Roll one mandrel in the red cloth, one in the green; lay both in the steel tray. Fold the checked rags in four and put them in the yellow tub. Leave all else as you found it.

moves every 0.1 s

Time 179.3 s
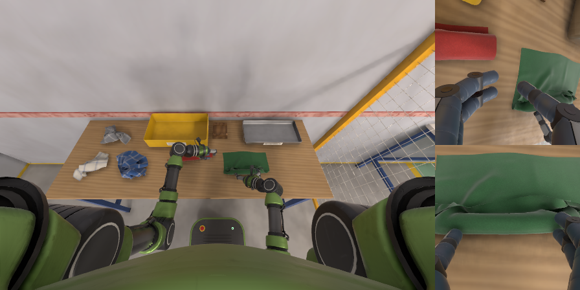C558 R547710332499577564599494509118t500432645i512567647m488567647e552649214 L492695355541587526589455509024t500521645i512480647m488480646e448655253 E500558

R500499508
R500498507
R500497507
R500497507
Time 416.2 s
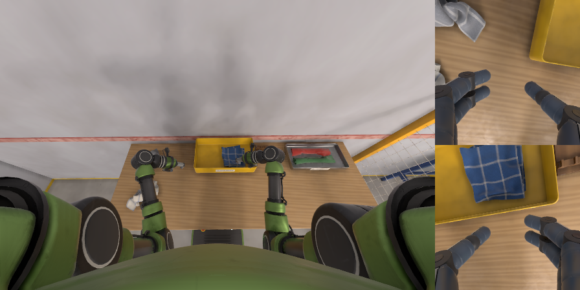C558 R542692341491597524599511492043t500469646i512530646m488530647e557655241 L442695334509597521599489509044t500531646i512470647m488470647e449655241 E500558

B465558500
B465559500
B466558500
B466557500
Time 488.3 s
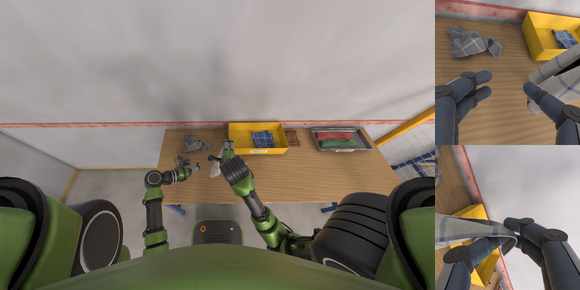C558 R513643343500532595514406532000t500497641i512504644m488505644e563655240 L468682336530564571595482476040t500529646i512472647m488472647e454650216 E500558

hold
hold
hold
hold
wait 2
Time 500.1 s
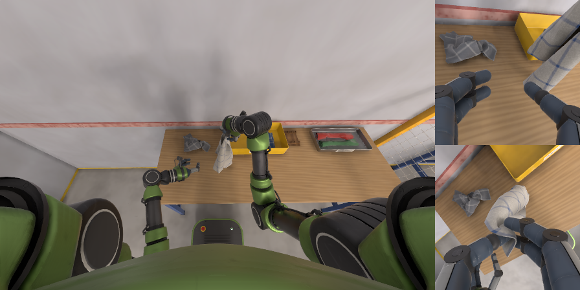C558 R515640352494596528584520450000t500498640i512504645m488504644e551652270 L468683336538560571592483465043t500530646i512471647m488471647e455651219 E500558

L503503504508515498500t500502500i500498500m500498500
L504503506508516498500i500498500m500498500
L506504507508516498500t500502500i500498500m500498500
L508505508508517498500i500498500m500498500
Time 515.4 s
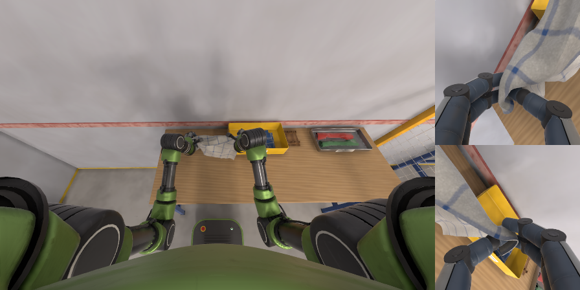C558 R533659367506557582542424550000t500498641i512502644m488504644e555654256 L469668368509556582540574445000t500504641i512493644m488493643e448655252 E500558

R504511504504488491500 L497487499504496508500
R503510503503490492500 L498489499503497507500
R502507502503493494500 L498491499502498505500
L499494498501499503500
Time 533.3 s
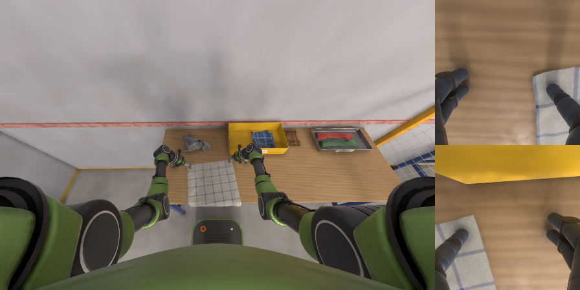C558 R539738366503598519600496504101t500440646i512558647m488558647e557650276 L439739355497600508600504491100t500559645i512442647m488442647e441650274 E500558

R509502506 L506502519
R509502505 L505502519
R509502505 L505502518
R508502505 L506502518
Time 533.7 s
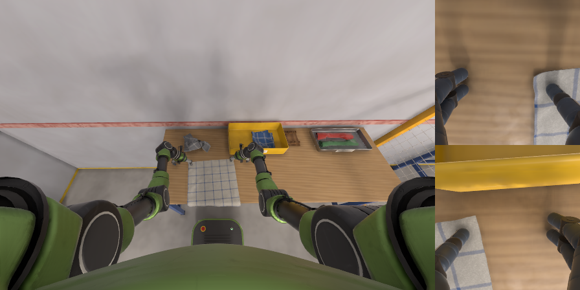C558 R542738368503598519600496504100t500441646i512558647m488558647e558649279 L440739362497600508600504491100t500559645i512442647m488442647e440648281 E500558

R508502505 L506502518
R508502505 L506502519
R508502506 L506502518
R508502506 L506502517
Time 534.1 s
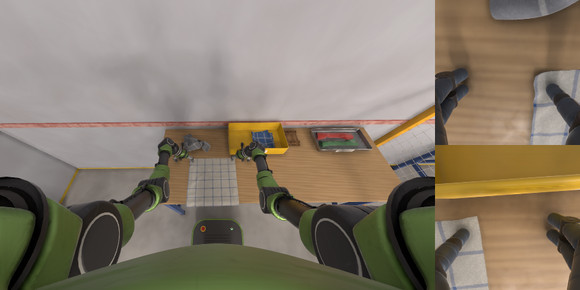C558 R544738370503598519600496504100t500441646i512558647m488558647e558648281 L442738368497600508600504491100t500559645i512442647m488442647e440644289 E500558

R507502505 L506502516
R506502503t500504501 L505502513
R504502502 L504502509t500498501
R503502501 L502502505
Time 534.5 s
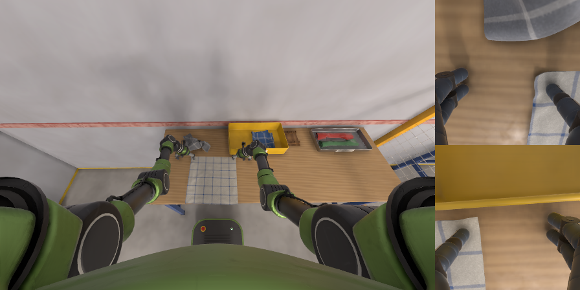C558 R546738371503598519600496504100t500441646i512558647m488558647e559648283 L444738373497600508600504491100t500559645i512442647m488442647e440641295 E500558

hold
Rt500504501
hold
Rt500504500
hold
R501498499 L500497500
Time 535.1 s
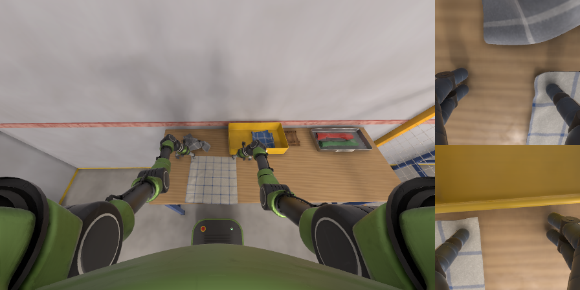C558 R546738372503598519600496504100t500441645i512558647m488558647e559647283 L444738374497600509600504491100t500559646i512442647m488442647e440640296 E500558

R501489498 L500489499
R500481495i500499500m500499500 L501482499i500501500m500501500
R500477491499500499500t500499500i500498500m500498500 L502479498501499501500t500493501i500506501m500506501
R498480482498500499500t500501500i500496500m500496500 L505482497500498500500t500497499i500504500m500504500
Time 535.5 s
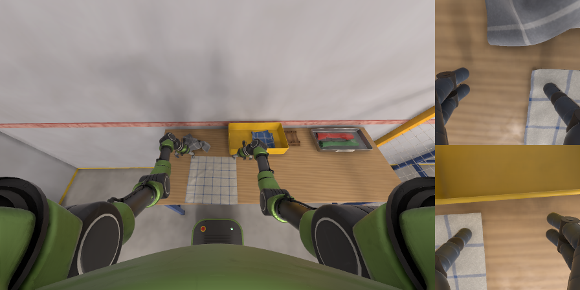C558 R546734370504598519600495503096t500444646i512558647m488558647e559649277 L444734373496600509600505492096t500556646i512444647m488443647e440643290 E500558

R496483473497500500500t500501500i500501500m500501500 L509486497t500498500
R493487465497500500500t500510501i500495501m500495501 L514490498499498500500t500489500i500509500m500509500
R490490459496500500500t500503500i500497500m500497500 L519493498499498500500t500500499i500499500m500499500
R488493456496500500500t500504500i500493500 L524495498498498500500t500492499i500506500m500506500
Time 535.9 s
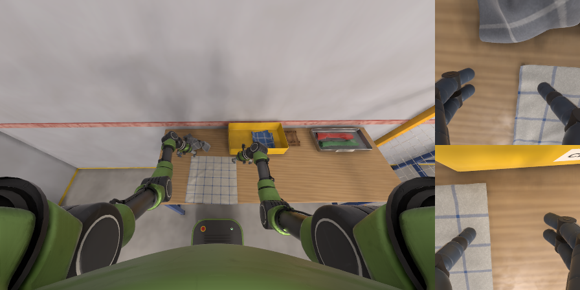C558 R544729360505599515600495504087t500450646i512554647m488554647e558652267 L448730373496600508600505494081t500548646i512450647m488450647e442644289 E500558

R487496455496500501500t500501499i500497499m500497499 L527495497499498499500t500501499i500501499m500502499
R485498454496499501500t500504500i500497500m500496500 L528496497499498499500t500497499i500503499
R483499455496499501500t500504500i500496500m500496500 L528497497499497499500t500499500i500503500m500503500
R479499455496499500500t500505500i500495500m500495500 L528498498499497500500t500490500i500506500m500506500
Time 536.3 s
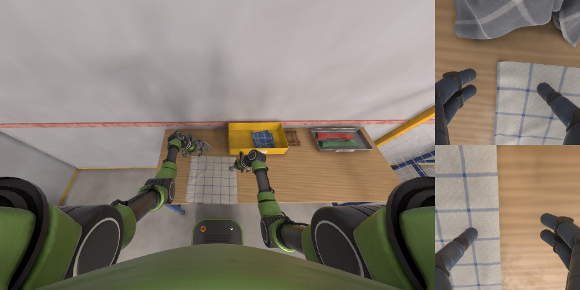C558 R538728342504599510600496505079t500453646i512549647m488550647e557655254 L459729372496600506600504497077t500547645i512453647m488453647e445645287 E500558

R475500455496500500500t500504500m500496500 L529499497498497500500t500497500i500503500m500503500
R471501455496500500500t500505500i500496500m500490500 L530500497498497499500t500496500i500505500m500505500
R468501454496500501500t500505500i500495500m500495500 L532500497498497499500t500496500i500503500
R465501455496500501500t500505500i500490500m500495500 L533500497499497499500t500487498i500509499m500509499
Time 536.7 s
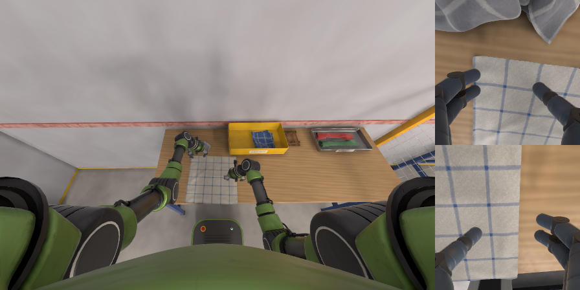C558 R528728327504600506600496505067t500459646i512543647m488542647e558655242 L469729372496600503600504501065t500540645i512458647m488458647e449645288 E500558

R463502456496500501500t500505500i500495500m500495500 L534500497499497499500t500497500i500503500m500503500
R461502459496499501500t500505500i500495500 L535501497499497499500t500498500i500505500m500505500
R460502462496499501500t500505500i500495500m500495500 L535501497498497499500t500498500i500502500m500502500
R459503465t500505500m500495500 L534502497498497500500t500489498i500508499m500508499
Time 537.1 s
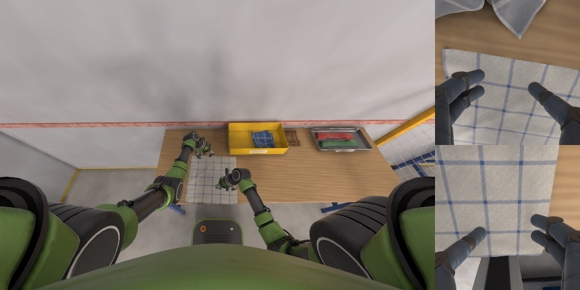C558 R514729313504600501600496506055t500464646i512536647m488537647e562654235 L481730371497600501600503505054t500534645i512464646m488463646e453644289 E500558

R457506469t500504500i500495500m500495500 L532503497499497500500t500497500i500505500m500505500
R457508473t500505500i500495500m500495500 L529505498t500498501i500504500m500505500
R457511477i500495500m500495500 L525508497500499499500t500500501i500501500m500501500
R461512482t500503500i500495500m500495500 L520509497t500490498i500506499m500506499
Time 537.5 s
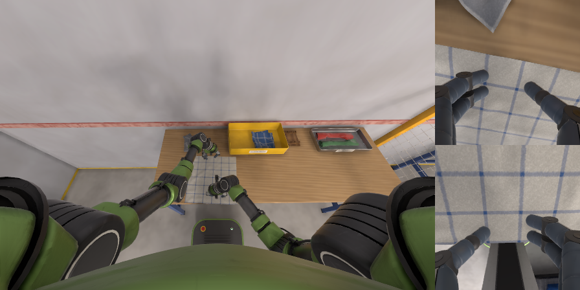C558 R500732304504600501600496506045t500469646i512531647m488532647e564654236 L491732371497600500600503507044t500530645i512468646m488469646e457643291 E500558

R468510487t500506499i500495499m500495499 L515510497t500499500i500503500m500503500
R478507491t500512497i500491498m500491498 L509507499t500495499i500504500m500505500
R488503495t500500499i500499500m500498500 L505504499500500500500t500504502i500501501m500501501
Rt500496501 Lt500503501
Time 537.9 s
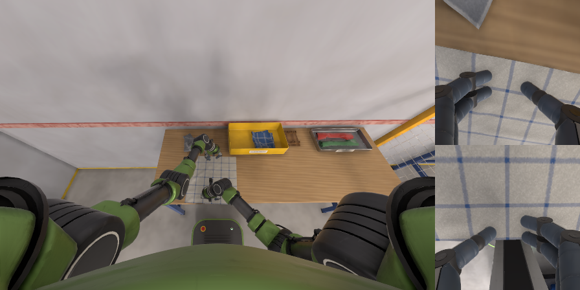C558 R493734301504600500600496506033t500475644i512525646m488526646e563654239 L495734370497600500600503507037t500527645i512472646m488473646e459641293 E500558

Rm500503501
R500500499
hold
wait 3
L500498498
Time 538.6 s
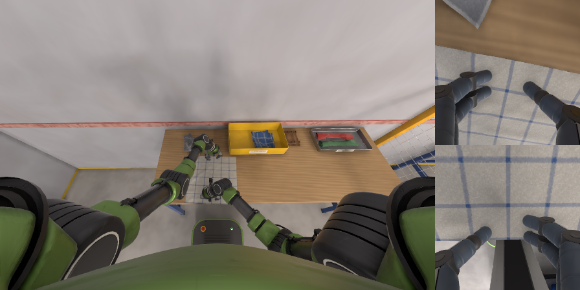C558 R492734301503600500600497506040t500471646i512528647m488528647e563655239 L495734370497600500600503507040t500529645i512472647m488472647e459641293 E500558

hold
hold
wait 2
R500501499 L499501499
R500503499 L499503499
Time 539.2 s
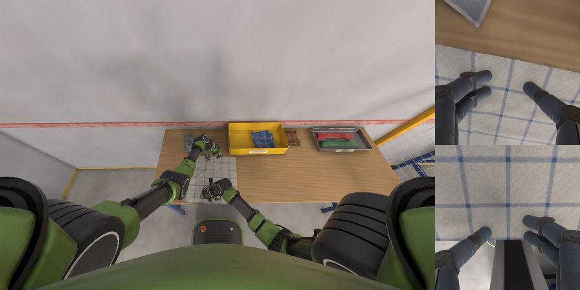C558 R492734301503600500600497506040t500471646i512528647m488528647e563655239 L495734370497600500600503507040t500529645i512472647m488472647e459641293 E500558

R500506499 L500506499
R500509499 L500508499
R500510499 L500509499
R500510499 L500509499
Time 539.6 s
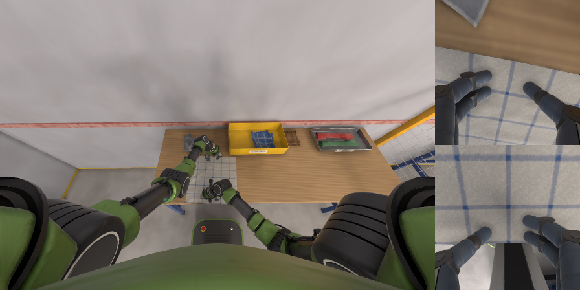C558 R492737301503600500600497506040t500471646i512528647m488528647e563655240 L494737370497600500600503507040t500529645i512472647m488472647e460640295 E500558

R500508499 L500508499
R500506499 L500506499
hold
hold
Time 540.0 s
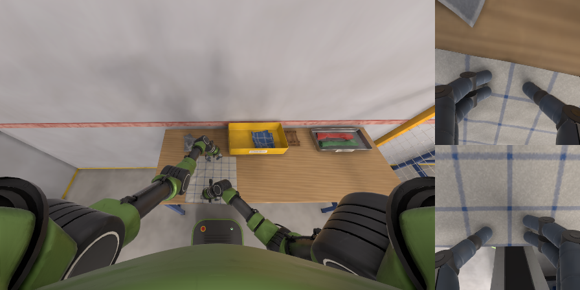C558 R492739301502600501600498506039t500472645i512528647m488528647e562655241 L495739371498600500600502507039t500528645i512472647m488472647e460638298 E500558

Lt500502501
hold
Rt500498501
hold
R501504499t500501500i500498500m500498500 Lt500498500i500502499m500502499
Rt500506499i500494499m500494499 Lt500493499i500506499m500506499
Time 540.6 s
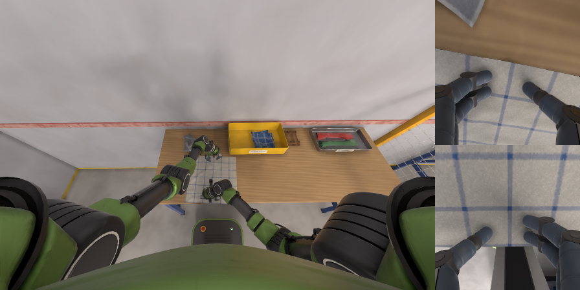C558 R492739302502600501600498506038t500472645i512527647m488528647e562655241 L495739371498600500600502507038t500528645i512472646m488472646e460638298 E500558

Rt500511497i500491498m500491498 Lt500488497i500510498m500510498
R501504499i500492498m500492498 Lt500488497i500510498m500510498
Rt500506499m500495499 Lt500493499i500506499
Rt500501501i500498500 L500501498t500498500m500503500
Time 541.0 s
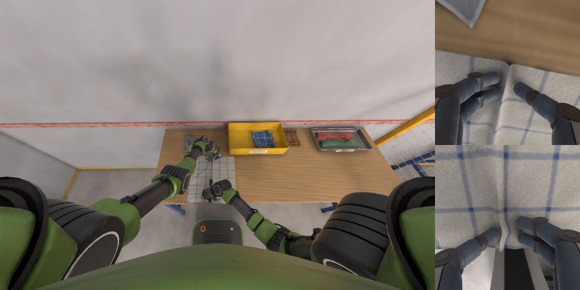C558 R492739301503600500600497506020t500482642i512519645m488520645e562655241 L495739370497600500600503507016t500516642i512482644m488483644e460638297 E500558

Rt500498502i500500501m500500501 L500501498t500501502i500500501m500500501
Rt500497502i500501501m500501501 Lt500503502
Ri500501501 Li500499501m500498501
Rt500495502i500503501m500503501 Lt500506502i500497501m500496501
Rt500493502i500504501m500504501 Lt500509502i500494501m500494501
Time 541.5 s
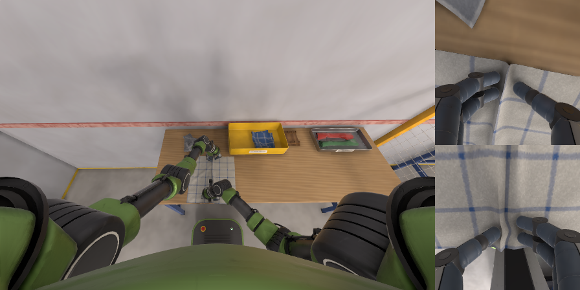C558 R492739302503600501600497506020t500482643i512520646m488520645e562655241 L495739371497600500600503507017t500516643i512482645m488482645e460638298 E500558

Rt500492502i500505501m500505501 L500502498t500510502m500494501
Rt500491502i500505501 Lt500510502i500494501m500494501
Rt500491503m500504502 Lt500509502i500495501m500495501
Rt500498501i500499500m500500501 Lt500502501i500500501m500500501
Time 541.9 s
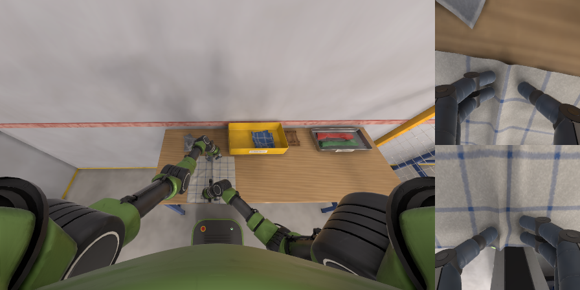C558 R492739302503600501600497506029t500478644i512524646m488524646e562655241 L495739371498600500600502507030t500523644i512476646m488476646e460638298 E500558

Rt500503500i500495499m500496499 Lt500495499i500505499m500505499
R500504499t500508498i500491498m500493498 Lt500489497i500510497m500511497
Rt500509498i500492498m500492498 Lt500485495i500513496m500513496
Rt500506499i500495499m500495499 Lt500491497i500508498m500508498
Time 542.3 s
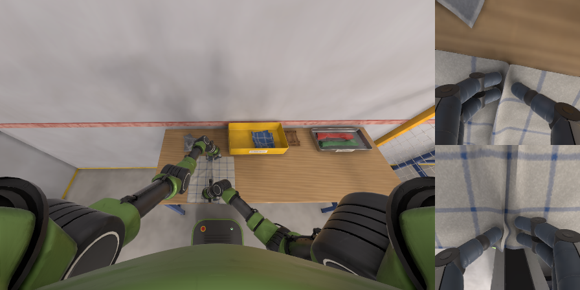C558 R492739301503600500600497506014t500485642i512516645m488517644e562655241 L495740371497600500600503507008t500511640i512486643m488486643e461638298 E500558

Rt500501501i500498500m500498500 Lt500498501i500503501m500502501
Rt500498502i500500501m500500501 Lt500514506i500490504m500489504
Rt500497502i500501501m500501501 Lt500514505i500487504m500487504
Rt500496502i500501501 L500501498t500511504i500488504m500488504
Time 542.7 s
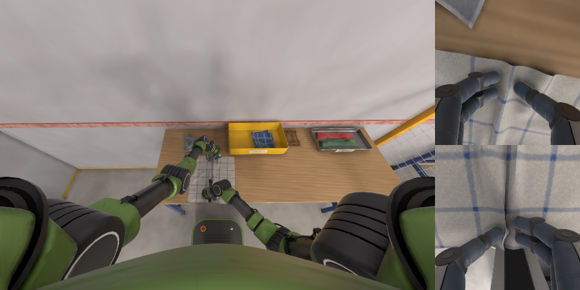C558 R492739302503600501600497506013t500486643i512516645m488516645e562655241 L495739371497600500600503507021t500518644i512480646m488480646e460638298 E500558

Rt500495502i500503501m500503501 Lt500508502i500492502m500492502
Rt500494502 Lt500500501i500501500m500501500
Lt500493498i500507498m500507498
Rt500493503m500502502 Lt500487495i500513496m500513496
R500503498t500493503i500502501 Lt500485494i500513496m500514496
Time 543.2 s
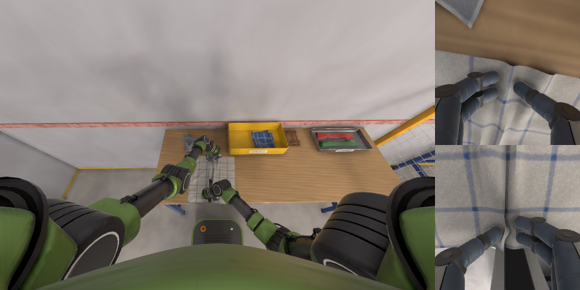C558 R492739302503600501600497506016t500485643i512517646m488518645e562655241 L495739371497600500600503507013t500513643i512483645m488483645e460638298 E500558

Rt500492503i500503501m500502502 Lt500491497m500509498
Rt500492503i500502501 Lt500499501i500502500m500502500
Rt500492503i500500501m500502501 Lt500504503i500499502m500498502
Rt500499501i500498500m500499500 Lt500504503i500498502
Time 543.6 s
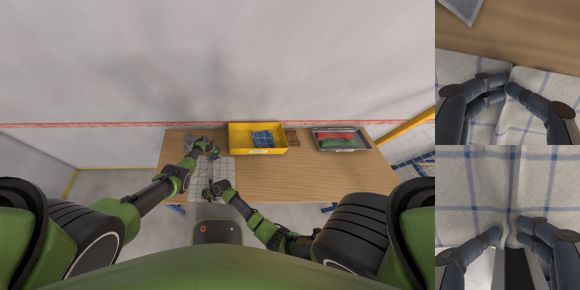C558 R492739301503600501600497506019t500483645i512520647m488518647e562655241 L495740370497600500600503507000t500507641i512490643m488491643e460638298 E500558

Rt500505498i500494498m500495498 L500500499t500506503i500496502m500496502
Rt500510497i500491497m500491497 L500501499t500509503i500494502m500494502
Rt500509497 Lt500510503i500493502m500493502
Rt500505499i500496499m500495499 Lt500510503i500493502m500493502
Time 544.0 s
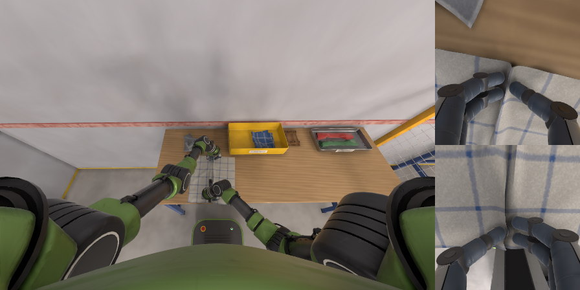C558 R492739301503600501600497506005t500490642i512513644m488512644e562655241 L495739371497600500600503507008t500512643i512487645m488487645e461638298 E500558

Rt500500501m500499501 Lt500510503i500494502m500494502
Ri500500501 Lt500507503
R500502499t500498501 Lt500498500i500502500m500503500
Rt500498501m500501501 Lt500490496i500509497m500509497
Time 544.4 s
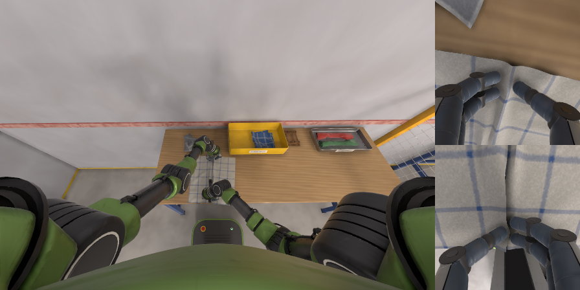C558 R492739301503600501600497506003t500491642i512512645m488510644e562655241 L495739371497600500600503507015t500515644i512483646m488484646e461638298 E500558

Rt500497502i500501501 Lt500483493i500514495m500514495
Rt500496502i500502501m500502501 Lt500487494
Lt500495499i500505499m500505499
R500503499t500497502i500501501m500501501 Lt500498500i500502500m500502500
Rt500500501i500498500m500499500 Lt500499500
Rt500502499i500497499m500497499 L501501499t500499501i500501501m500501501
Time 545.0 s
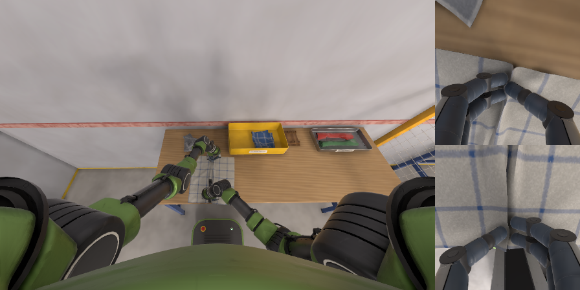C558 R492739301503600501600497506004t500491643i512512645m488511645e562655241 L495740371497600500600503507000t500505641i512492643m488492644e461638298 E500558

R500503499t500508497i500492498m500492498 Lt500495498i500505499m500505499
R500503499t500511495i500490497m500490497 Lt500493497i500506498m500506498
Ri500491497m500491497 Lt500494497i500506498
Rt500515493i500488495m500487495 Lt500490495i500509496m500510496
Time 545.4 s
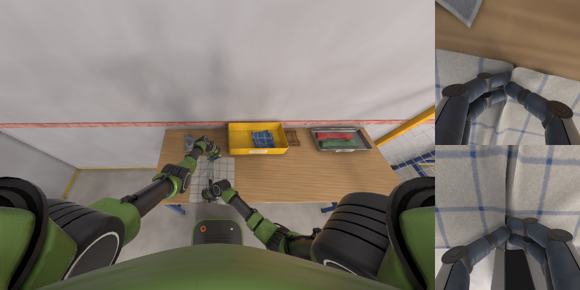C558 R491739302503600501600497506000t500495642i512508644m488507644e562655242 L495739371497600500600503507000t500505641i512492644m488493644e461638299 E500558

Rt500514493 Lt500488494i500511496m500511496
Rt500519488i500483492m500483492 Lt500482490i500516493m500516493
Rt500520487i500482491m500482491 Lt500481488i500517492m500517492
Lt500480488i500517492m500518492
R500502498
hold
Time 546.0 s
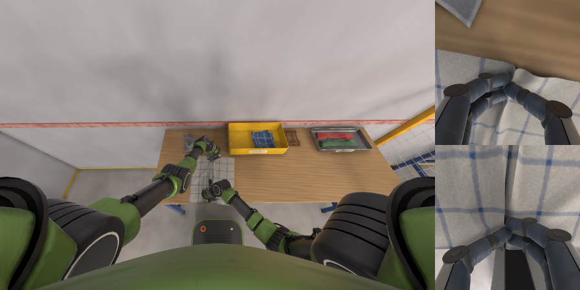C558 R491739301503600501600497506000t500496641i512507644m488506644e562655241 L495739371497600500600503507000t500504641i512494644m488494644e461638299 E500558

hold
Li500517492m500517491
hold
hold
hold
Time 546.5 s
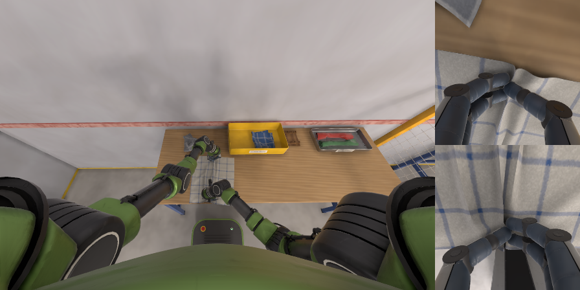C558 R491739301503600501600497506000t500496641i512507644m488506644e562655241 L495739371497600500600503507000t500504641i512494644m488494644e461638298 E500558

R501497498499501501500 L500496499500500498500
R502490498499501503500 L499489499500501497500
R504481499500502503500 L497479500500502497500
R505472499500502502500 L496471499501503498500
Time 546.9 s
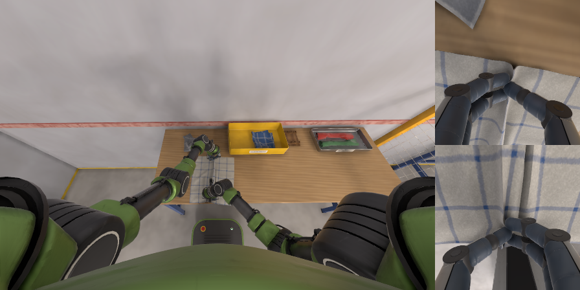C558 R492735301500600500600500504000t500497640i512506644m488505644e563655239 L495735370500600500600500505000t500504641i512494644m488494644e459640295 E500558

R506466498 L494465498
R507465498 L493465498
R505475499 L494474499
hold
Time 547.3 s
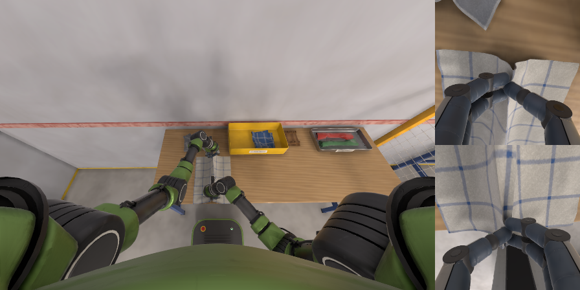C558 R494725301500600500600500503000t500497640i512506644m488505644e566654236 L493725370501600501600499504000t500504641i512494644m488494644e457644289 E500558

hold
hold
hold
hold
R500499498
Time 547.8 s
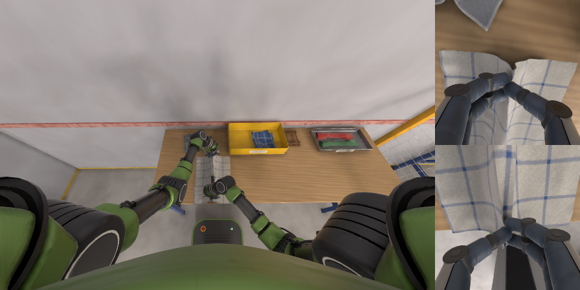C558 R494725301500600500600500503000t500497640i512506644m488505644e566654236 L493725370500600500600500504000t500504641i512494644m488494644e457644288 E500558

hold
L501499499
hold
hold
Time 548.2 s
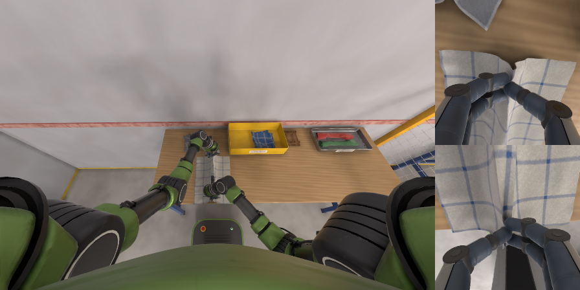C558 R494725301500600500600500503000t500497640i512506644m488505644e566654236 L493725370500600500600500504000t500504641i512494644m488494644e457644288 E500558

hold
R504487500500498499500 L496487499
R509474501501497499500 L492473499500499500500
R513463503502494499500 L488463501500497499500
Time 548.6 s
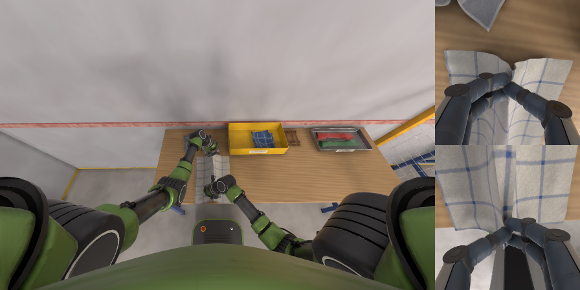C558 R495721301501600500600499505000t500497640i512505644m488505644e566654235 L492721370500600500600499504000t500504641i512494644m488494644e456645287 E500558

R516460504503492498500 L487459502500495499500
R519460507504490497500 L486459503500493498500
R521461511505489497500 L484461504500491498500
R522465513506488496500 L483465504500490497500
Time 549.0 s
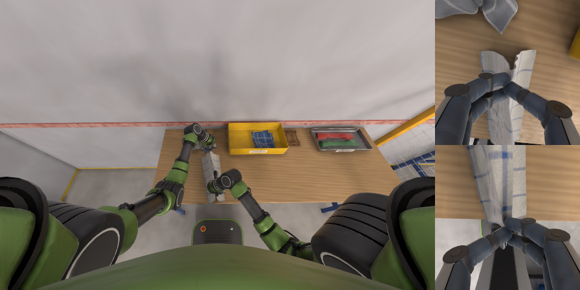C558 R502707304502600505599497516000t500497640i512505644m488505644e566654233 L487707372503600501599497512000t500504641i512494644m488494644e454646284 E500558

R522469515506487496500 L483469504501489497500m500517491
R522476516506487495500t500519489 L483477502501489497500
R522483518506486495500 L484483501502489497500
R522489519505486494500 L484489501502488497500
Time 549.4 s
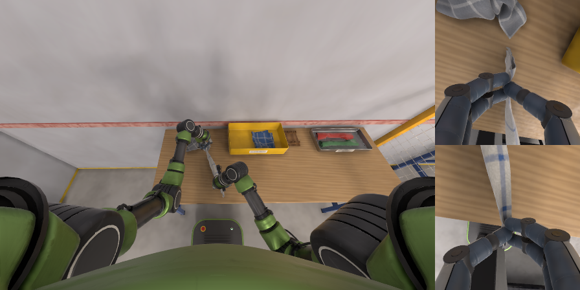C558 R509698310506599513595491531000t500497641i512505643m488505644e564654233 L481698373506600503597493525000t500504641i512494644m488494644e451648281 E500558

R522493520505486494500i500484492m500483491 L485492500502488497500
R522495522505486494500 L485494500503488497500
R522495524506486494500 L485495500504488496500
R522495526507486494500t500519488m500482491 L486496499504487496500
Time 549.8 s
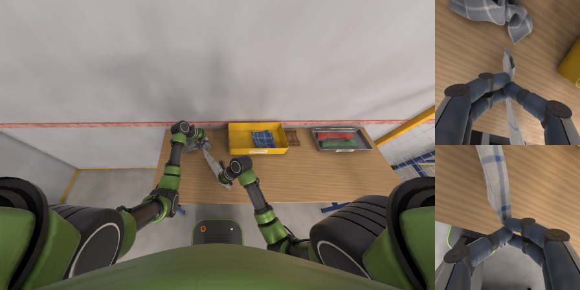C558 R517696318509597520587482546000t500497641i512505643m488505644e562654237 L476696373510599507592488538000t500504641i512494644m488494644e449650277 E500558

R522496528507485494500 L486496498504487497500
R521497530507485493500 L488496497505486497500
R521497533507484493500 L489496497506486497500
R520497535508484493500 L489497496506485497500
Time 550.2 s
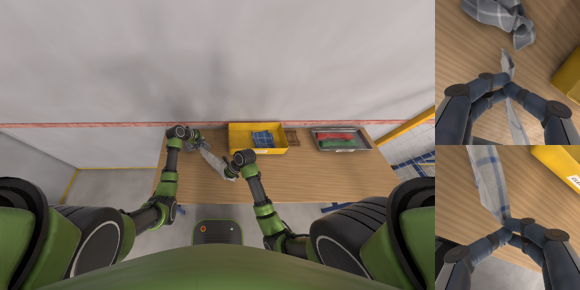C558 R525695329511595530576472559000t500497641i512504643m488505644e559655242 L472695373512598514584482552000t500504641i512494644m488494644e448652270 E500558

R520497537509483493500 L490497496506484497500
R519498539509483493500 L492498495507484498500
R518498540509483494500 L494498494507484498500
R516498539509483494500 L496498493508484499500
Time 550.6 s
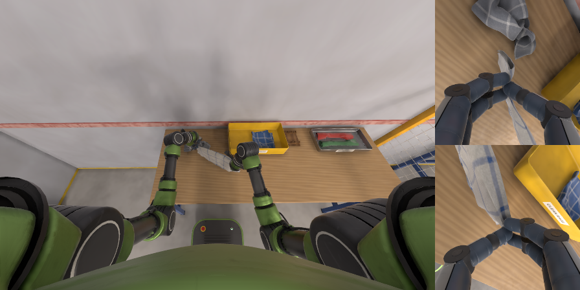C558 R531694343511590542560460569000t500497641i512504643m488505644e557655250 L469694372511596524572475565000t500503641i512494644m488494644e448654261 E500558

R513499536508484495500 L497498494507485499500
R510499531507487496500 L499499495506488499500
R507500523505490497500 L500500495505491500500
R504503511503494498500i500485492 L500504494503494500500
